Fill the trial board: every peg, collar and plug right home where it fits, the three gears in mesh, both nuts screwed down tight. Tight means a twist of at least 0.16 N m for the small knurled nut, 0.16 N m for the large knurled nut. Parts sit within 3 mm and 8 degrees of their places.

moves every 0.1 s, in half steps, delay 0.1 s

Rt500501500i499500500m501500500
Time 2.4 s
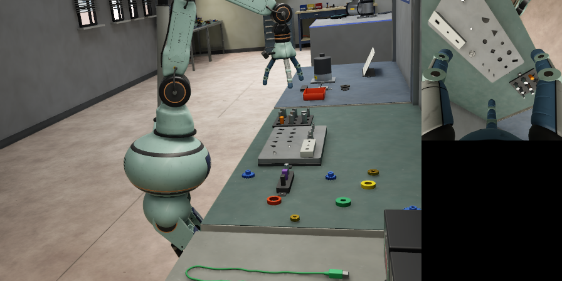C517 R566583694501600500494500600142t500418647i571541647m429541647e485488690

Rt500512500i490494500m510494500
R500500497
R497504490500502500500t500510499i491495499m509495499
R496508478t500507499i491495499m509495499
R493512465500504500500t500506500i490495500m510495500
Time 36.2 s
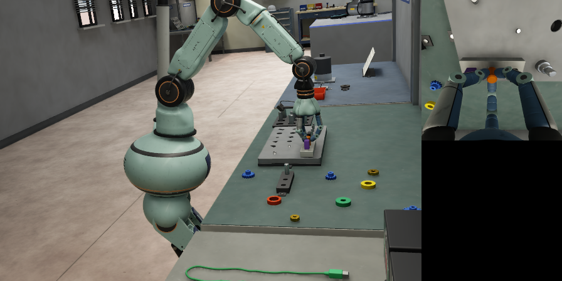C517 R576628650500600500572500569012t500487645i512507645m487508645e517505673

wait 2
R500502500t500515492i481489488m519489488
R500504500t500501500i499500500m501500500
Rt500498500i502501500m498501500
Rt500496500i503502500m497502500
R500506500i503502500
Rt500497500i502501500m498501500
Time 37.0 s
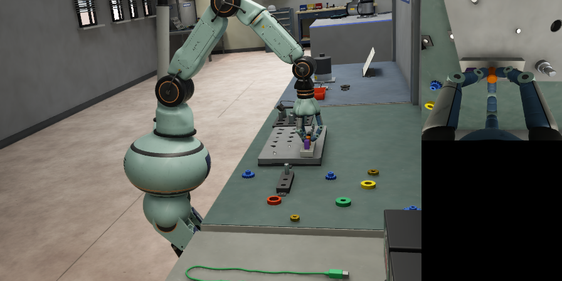C517 R576628650500600500572500569018t500484645i514509645m484510645e517506673

Rt500497500i502501500
Rt500497501i503501501m498501501
R500498500t500497501i503501501
R500496500m498501501
R500486500t500498500
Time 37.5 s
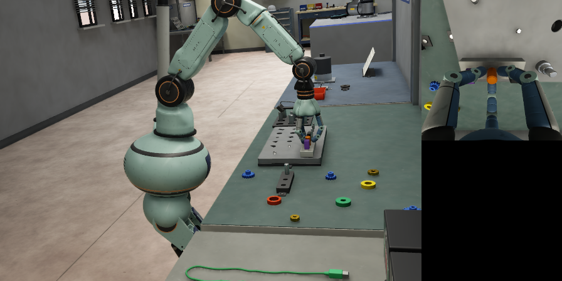C517 R576628650500600500572500569026t500479646i518510646m482511646e517505673

R499472498t500499500i501501500
R497460492t500488500i511506500m489506500
R492454483t500487500i512507500m488506500
R480464465
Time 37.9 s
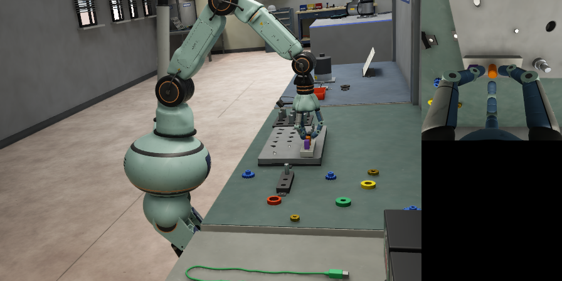C517 R575621649500600500572500569039t500472646i523513646m477514647e513502673

R469482440t500496500
R461502419
R457512407
R454518404
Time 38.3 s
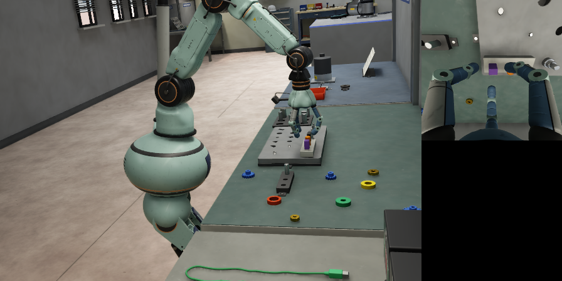C517 R567619632500600500572500569054t500465646i531517646m469517646e510501667

R452518404
R450518402
R450518402
R453518402499500498500
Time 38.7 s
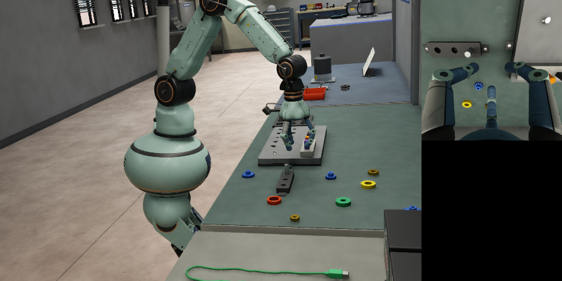C517 R557623613500600500572500569054t500465646i531517646m469517646e509504657

R453518402
R452518404
R452518404
R453520402
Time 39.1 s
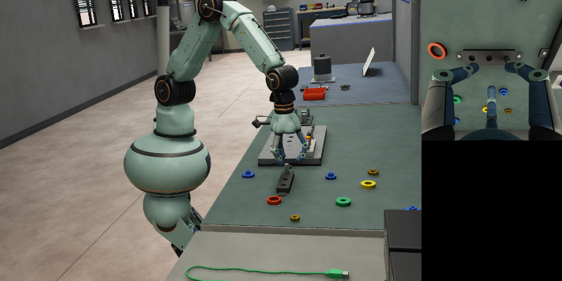C517 R546626592500600500572500569054t500465646i531518646m469517646e506510644

R453520402
R456522413
R462528424
R472534443
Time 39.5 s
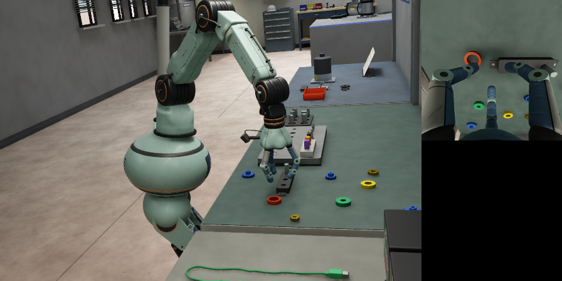C517 R536631572500600500572500569054t500465646i531518646m469517646e504518632

R484534467
R493526485
R498518497
hold
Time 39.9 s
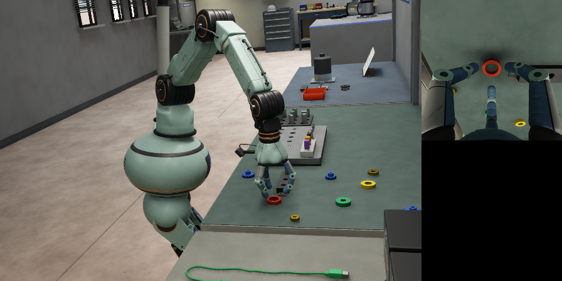C517 R533638565500600500572500569054t500465646i531518646m469517646e504522627

R501502502
hold
hold
R500502500
R500506500
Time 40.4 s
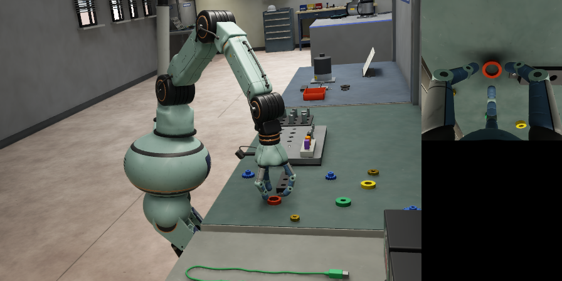C517 R533638565500600500572500569054t500465646i531518646m469517646e504522627

R501514502
R501520502
R500520500
R500516500t500504500i496498500m504498500
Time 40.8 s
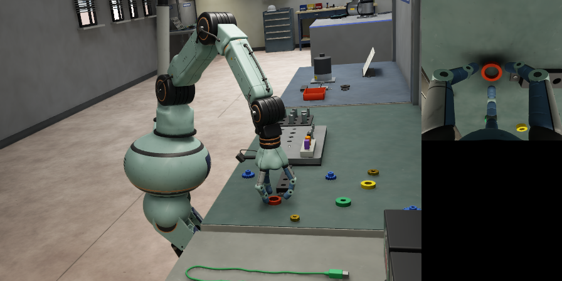C517 R533642565500600500572500569054t500465646i531518646m469517646e505524626

R500508500
R500504500t500504500i496498500m504498500
Rt500504500i496498500m504498500
Rt500504500i496498500m504498500
